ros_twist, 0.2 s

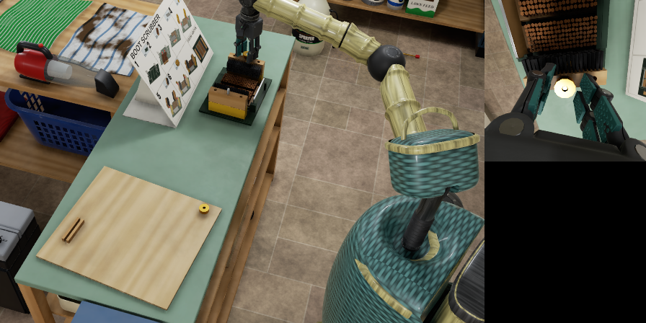R 908 -458 124, 0 0 -100, 100 -2 0, 40. Camera -99 867 1417, 40 -53 -75, -76 -64 5

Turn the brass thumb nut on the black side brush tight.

twist: {linear: {x: -0.002, y: 0.000, z: 0.002}, angular: {x: 0.00, y: 0.00, z: 1.97}}
gripper: {position: 0.040}
